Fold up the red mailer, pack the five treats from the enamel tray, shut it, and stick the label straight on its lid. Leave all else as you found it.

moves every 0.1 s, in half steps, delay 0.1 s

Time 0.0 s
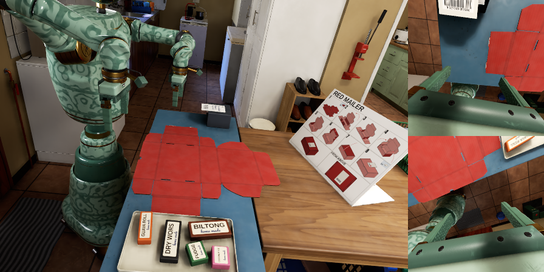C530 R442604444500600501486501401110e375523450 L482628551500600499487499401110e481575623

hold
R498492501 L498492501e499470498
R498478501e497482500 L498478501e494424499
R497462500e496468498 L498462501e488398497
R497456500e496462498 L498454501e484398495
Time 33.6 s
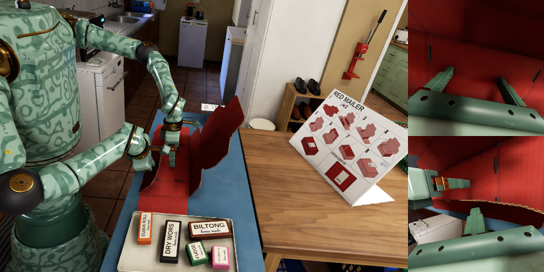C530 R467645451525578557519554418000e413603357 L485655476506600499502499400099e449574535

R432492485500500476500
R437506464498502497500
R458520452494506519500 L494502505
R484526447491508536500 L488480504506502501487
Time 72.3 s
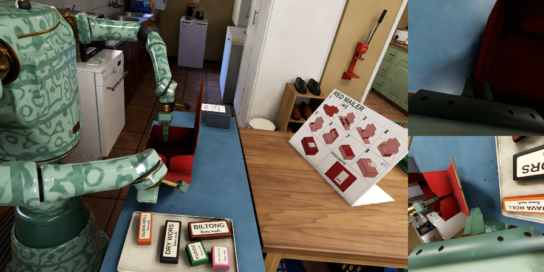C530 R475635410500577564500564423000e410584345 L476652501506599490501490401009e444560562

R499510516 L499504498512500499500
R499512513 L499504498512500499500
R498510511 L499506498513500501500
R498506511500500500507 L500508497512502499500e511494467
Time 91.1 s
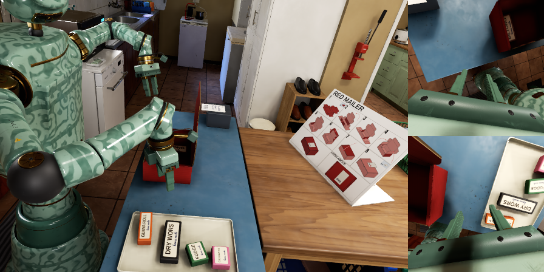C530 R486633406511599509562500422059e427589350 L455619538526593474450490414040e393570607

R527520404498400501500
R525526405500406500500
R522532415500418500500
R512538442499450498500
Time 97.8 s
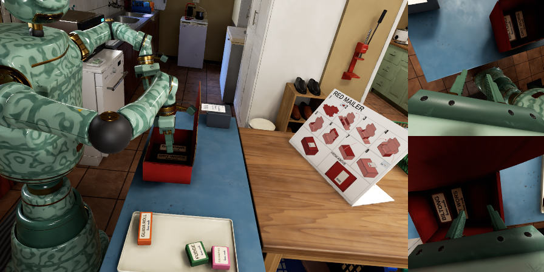C530 R482631450515599500506499400049e451581381 L455619538526593474450490414040e393570607

R491498361497488502500e439516386
R490500364497476502500
R486506379500446503500
R485512395500418503500
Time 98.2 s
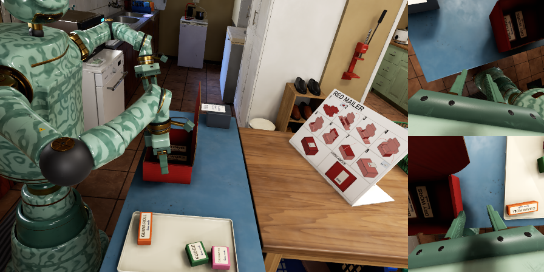C530 R480631421514599503529499404049e436586357 L455619539526593474450490414040e393570607

R484516410498404501500
R485518425498400501500
R484518430500398503500
R484518430500398503500
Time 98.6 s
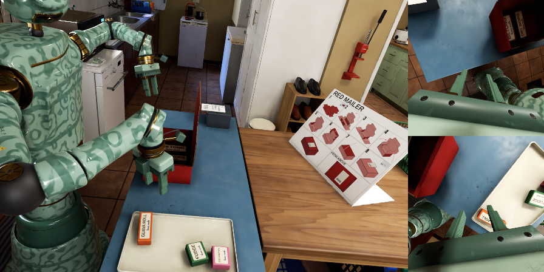C530 R477635401506599513591500459049e422590346 L455619539526593474450490414040e393570607

R486524429498402501500
R485532432500412500500
R490538453500446500500
R496538474
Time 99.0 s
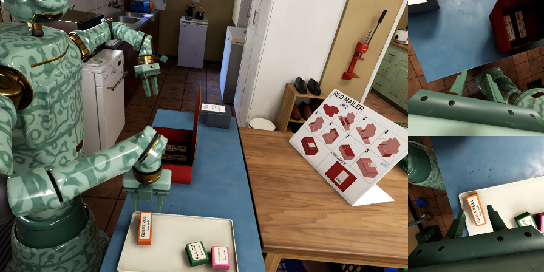C530 R474642390499599514600500509049e414593342 L455619538526593474450490414040e393570607

R499522488497498500500
hold
R500500503500500500500
hold
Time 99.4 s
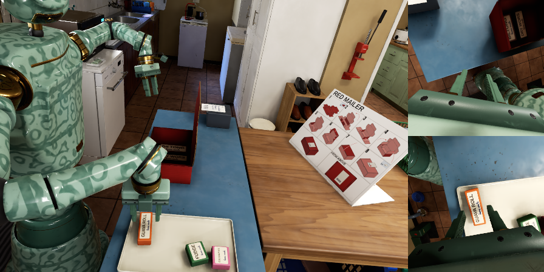C530 R474645388499599513599500510049e414594342 L455619538526593474450490414040e394570607

R500500500
R500512497500498500500
R500526497
R500534497500498500500
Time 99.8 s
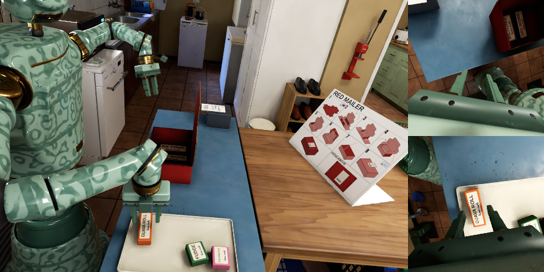C530 R474648388498599513599500511049e414595342 L455619538526593474450490414040e394570607

R500536497500498500500
R499530498
R498520501499500498460
R498508501499500498460
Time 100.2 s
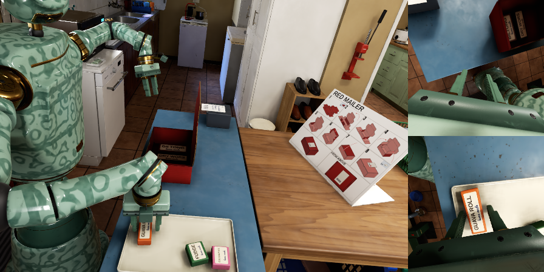C530 R474654388498599513599500512035e413598343 L455619538526593474450490414040e394570607

R500502500500500500465
hold
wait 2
R500498500
R500474500
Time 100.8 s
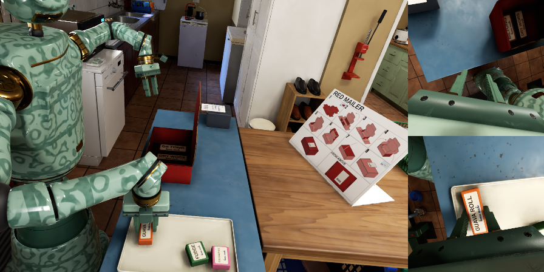C530 R474654388498599513599500512034e413598343 L455619539526593474450490414040e394570607

R501448504500506500500
R503434528500534500500
R509432550500564500500
R511448563499582498500
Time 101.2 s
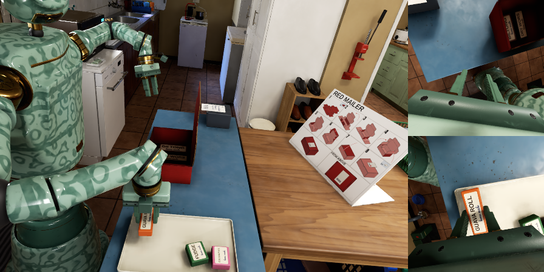C530 R475643392501599513600500493034e416593343 L455619538526593474450490414040e394570607

R513466569500590497500
R513474569500592497500
R512476571502594499500
R512476571502594499500
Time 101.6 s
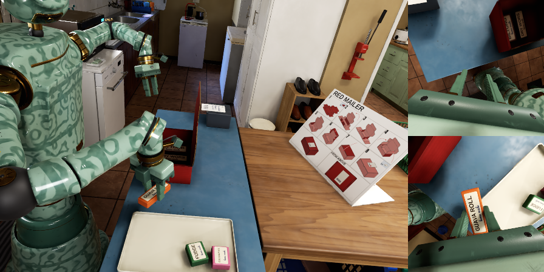C530 R478636407510599509573498432034e426590349 L455619538526593474450490414040e394570607

R511474573500590500500
R510478592502576499500
R508484610500560497500e573478583
R505490620502536499500
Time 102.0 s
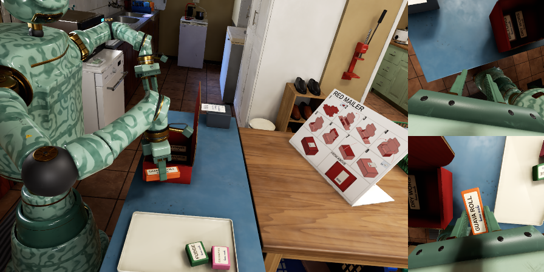C530 R481631426514599501519498402034e441584364 L455619538526593474450490414040e394570607

R503496624502516499500
R504498625502508499500
R504500625502506499500
R503500626503504498500e531500611
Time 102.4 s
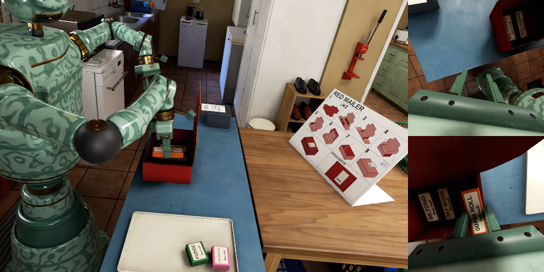C530 R482630453514599499506498400034e454580388 L455619538526593474450490414040e394570607

R503500624504504499500e522506615
R503508616504504499500e512508612
R502518602503504498500e503514599
R503524572
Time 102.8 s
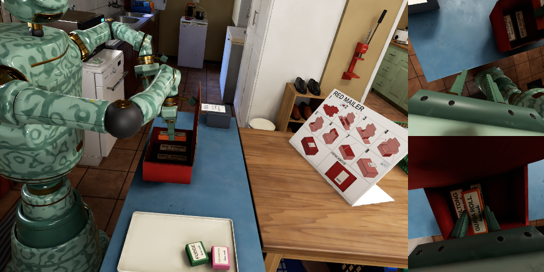C530 R483632482514599499501499400034e457582412 L455619539526593474450490414040e394570607

R502526540
R502516516 L499498498
R500506503
hold
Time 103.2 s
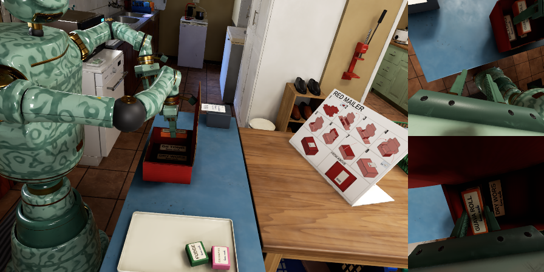C530 R483636488514599500501500400034e456584418 L455619539526593474450490414040e393570607

hold
R499512498
R499526498
R499542498
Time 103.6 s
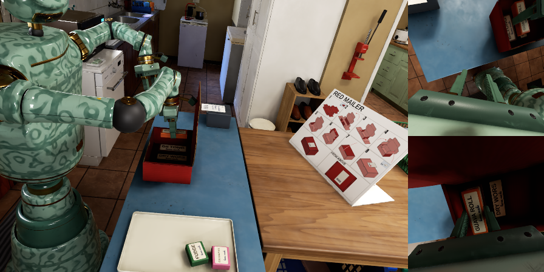C530 R483638488514599500501500400034e456586418 L455619539526593474450490414040e393570607

R499550498
R499544498500500500500
R497532500
R498522501
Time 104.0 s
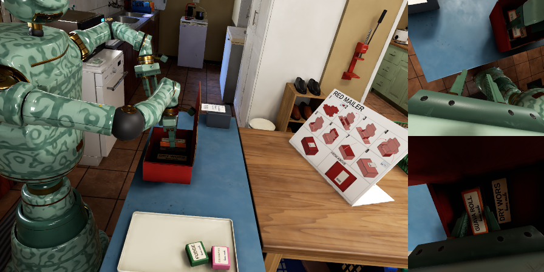C530 R483649488514599500501500400034e455592418 L455619539526593474450490414040e393570607

R500514500500500500510
R499508498500500500508
hold
hold
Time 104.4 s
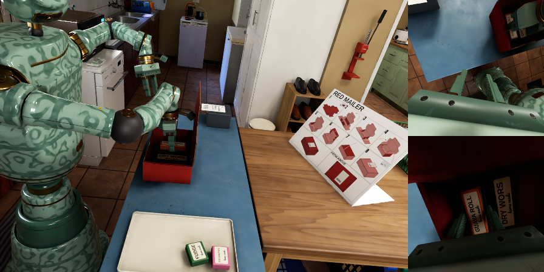C530 R483651488513599500501500400042e455594418 L455619539526593474450490414040e393570607

hold
hold
R500496500
R500472500
R499440496500500500503
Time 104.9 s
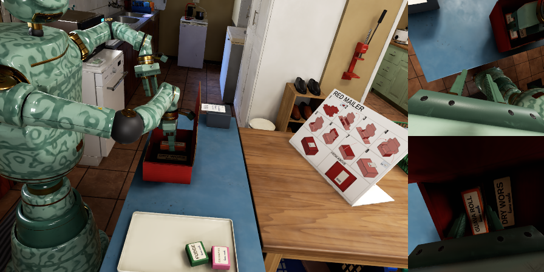C530 R483647488514599500502500400042e455592418 L455619539526593474450490414040e393570607

R500414476
R498406450500500500506
R495436412
R495476378498500501506e494490386
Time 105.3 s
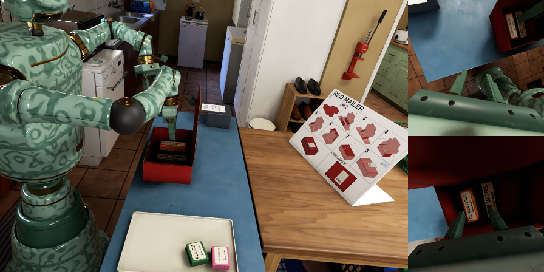C530 R482632477515599500502500400050e456581406 L455619539526593474450490414040e393570607

R495494363e481506371
R495498363498502501505e468506375
R493498364e458504380
R493498364500500503506e447506383
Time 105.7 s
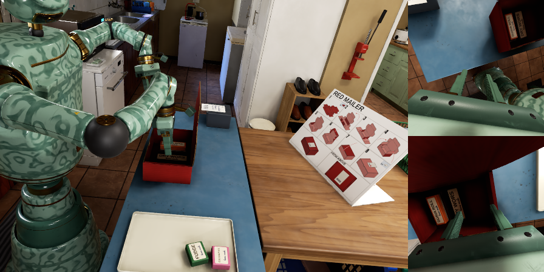C530 R481631447515599500501500400061e450582378 L455619539526593474450490414040e393570607

R496498362e439506391
R499500362e432508403
R510502364
R521506366
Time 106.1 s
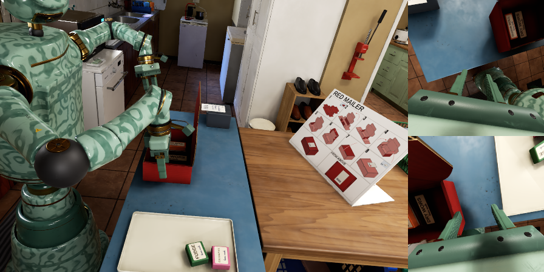C530 R482630417514599501501500400067e435584356 L455619538526593474450490414040e393570607

R532508371
R545510374
R570512392
R595514414
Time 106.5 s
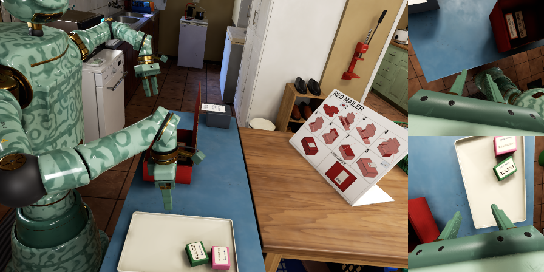C530 R493633390514599501501501400067e426586349 L455619538526593474450490414040e393570607

R610516427
R615516434498502497500
R603520441498502497500
R587524447
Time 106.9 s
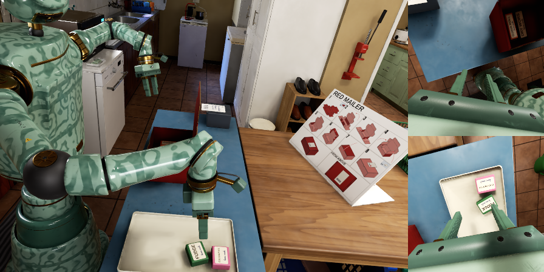C530 R517637375513599501501501400067e438588361 L455619538526593474450490414040e393570607

R558530461
R525536477
R508528487
R501512494
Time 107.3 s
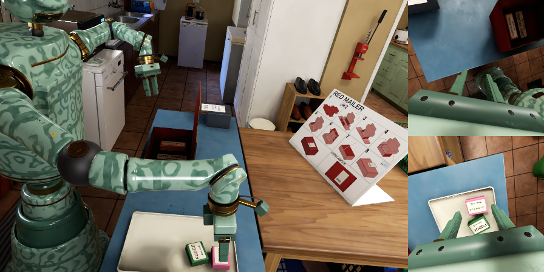C530 R524644369513599500501500400067e444590370 L455619538526593474450490414040e393570607

hold
hold
hold
hold
R498510501
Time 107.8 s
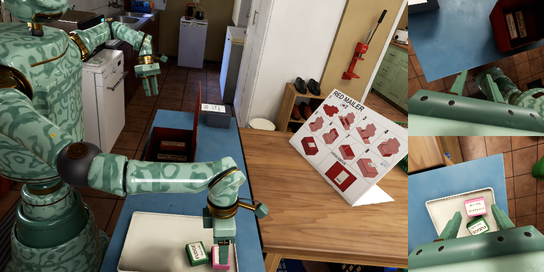C530 R524644369514599500501500400067e444590369 L455619539526593474450490414040e393570607

R498522501
R498530501500498500500
R498532501
R500526500
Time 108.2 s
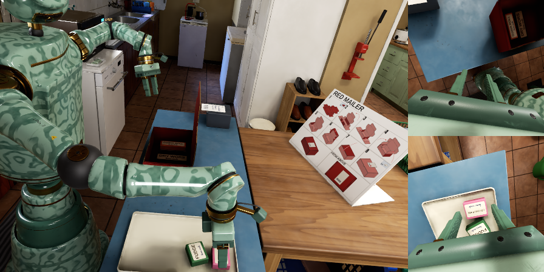C530 R524650369514599500501500400067e444593370 L455619539526593474450490414040e393570607

R500518500500500500460
R498508501500500500460
R500502500500500500460
R499502498500500500490
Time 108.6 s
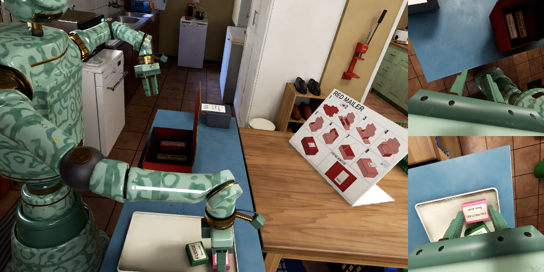C530 R524653369514599500501500400054e444594371 L455619539526593474450490414040e393570607

R499502498498500501490
R500502500498500501490
R500498500
R500474500
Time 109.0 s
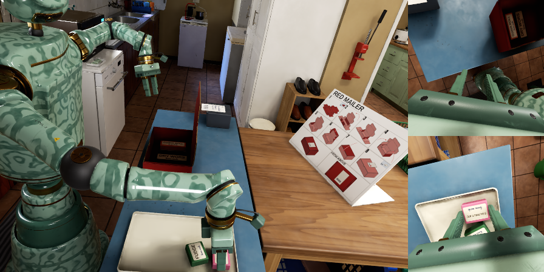C530 R524653369514599500501500400054e444594371 L455619539526593474450490414040e393570607

R494448502
R468436521
R437434539
R413450551e443484425
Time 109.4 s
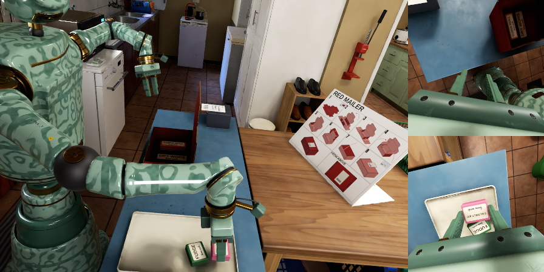C530 R518640373515599499501499400054e438591361 L455619539525593474450490414040e393570607

R399468561
R393474567
R394476569
R408480581502500503500
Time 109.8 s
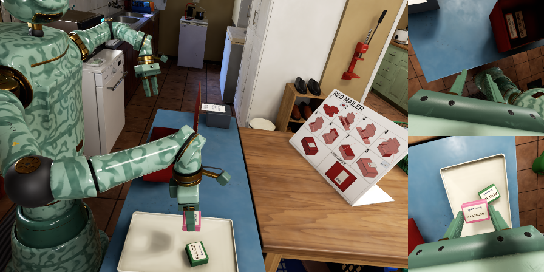C530 R498634385515599499501499400054e426587349 L455619539525593474450490414040e393570607

R427484597
R448488612
R463490623
R478492627
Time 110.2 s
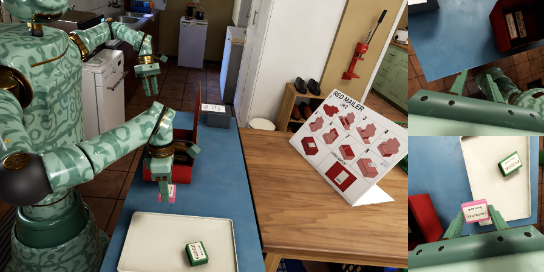C530 R484631407514599499501499400054e432585353 L455619538526593474450490414040e393570607

R490494626
R506496624
R516498621502500499500
R523508614
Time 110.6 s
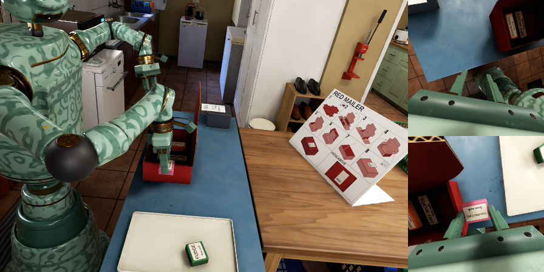C530 R483630435513599499501499400054e447582372 L455619538526593474450490414040e394570607

R524518601
R520524572e524524567
R513526542
R506516518
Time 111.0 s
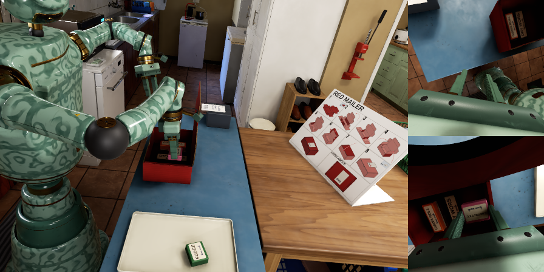C530 R488635454513599499501499400054e453586388 L455619539526593474450490414040e394570607

R501504504
hold
hold
R500516500
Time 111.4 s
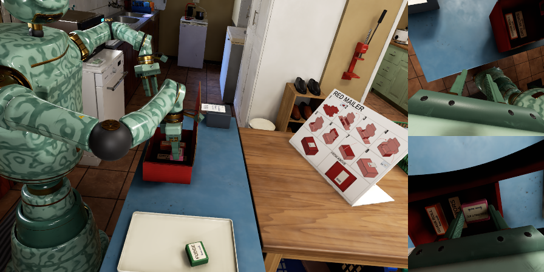C530 R488636456514599500501500400054e453587388 L455619539526593474450490414040e393570607

R500532500
R499550498
R499562498
R499556498
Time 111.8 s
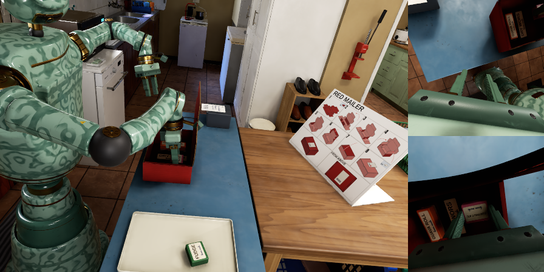C530 R488647455513599500501500400054e452593389 L455619539526593474450490414040e393570607

R498542501
R498528501
R499518498499500498510
R499510498499500498508
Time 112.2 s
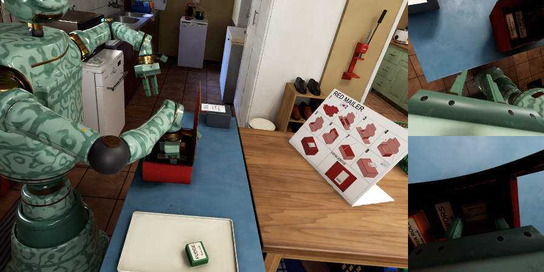C530 R488653455514599500501500400064e451597389 L455619539526593474450490414040e393570607

R500506500500500500500
hold
hold
hold
R500494500
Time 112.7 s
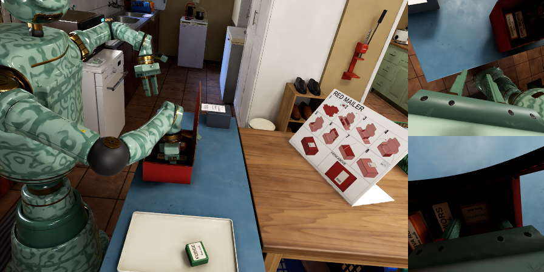C530 R488654456514599500501500400062e451598389 L455619539526593474450490414040e393570607

R500468500
R499438498
R495406486
R492392469500498500497
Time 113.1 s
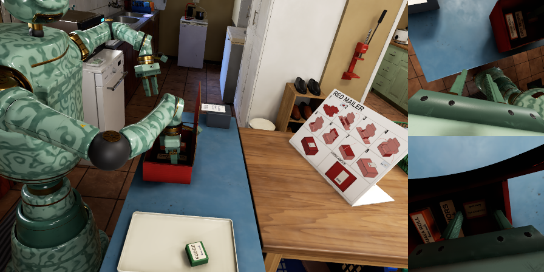C530 R488642454514599500501500400062e452590387 L455619539526593474450490414040e393570607

R482422427498494501500e481456432
R472462387498490501500e457486400
R471488368498488501500e440504390
R475496363498488504500
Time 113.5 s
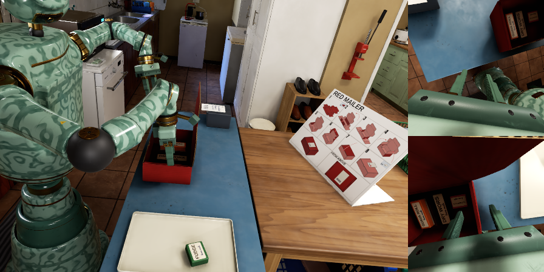C530 R483630429515599501509499400059e444585367 L455619538526593474450490414040e393570607

R491502365498484504500
R511504366499478506500
R527508367499468506500
R536510373499456506500
